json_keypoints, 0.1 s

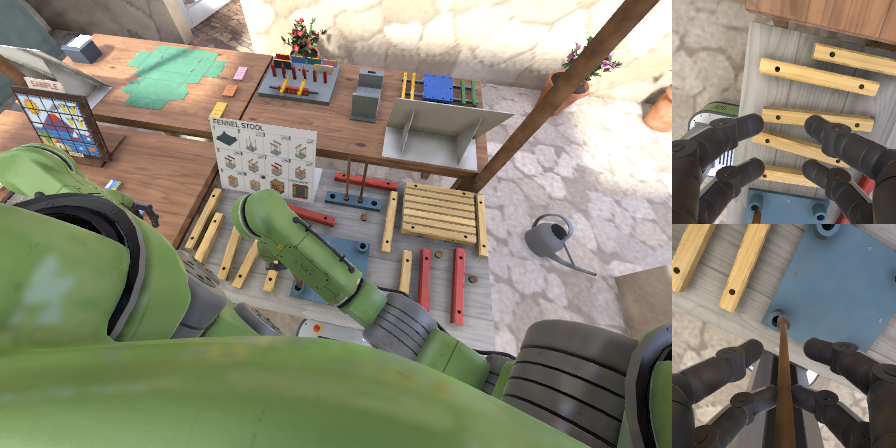R 265 182 292, 1 0 -100, 48 -88 1, 28, tips 19 -22 146, 18 22 146, -18 10 143, -18 -10 143. L 250 562 332, 0 -1 -100, 98 18 0, 28, tips 18 22 147, 18 -22 147, -18 -22 146, -18 22 146. Base. Camera 92 16 915, 43 9 -90, 20 -98 0
{"right": {"points": [264.6, 182.3, 411.9, 253.9, 202.6, 291.7, 276.9, 161.0, 292.0], "thumb": [18.6, -21.6, 146.4], "index": [18.4, 22.0, 146.3], "middle": [-18.4, 10.3, 143.0], "ring": [-18.4, -10.5, 142.7]}, "left": {"points": [249.5, 563.1, 451.9, 273.2, 566.6, 331.9, 225.9, 558.2, 331.9], "thumb": [18.4, 21.7, 146.9], "index": [18.4, -22.3, 146.9], "middle": [-18.4, -22.2, 146.4], "ring": [-18.4, 22.2, 146.5]}, "base": [0.0, 0.0, 0.000]}

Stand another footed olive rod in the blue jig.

{"right": {"points": [255.6, 187.6, 410.3, 244.0, 208.6, 290.3, 268.2, 167.5, 290.3], "thumb": [18.6, -21.5, 146.4], "index": [18.4, 22.5, 146.4], "middle": [-18.4, -5.0, 135.5], "ring": [-18.4, 4.7, 135.3]}, "left": {"points": [249.5, 563.0, 452.0, 273.2, 566.4, 332.0, 225.9, 558.0, 332.1], "thumb": [18.4, 22.2, 147.0], "index": [18.4, -22.2, 147.0], "middle": [-18.4, -21.7, 147.1], "ring": [-18.4, 21.7, 147.1]}, "base": [0.0, -0.1, 0.000]}
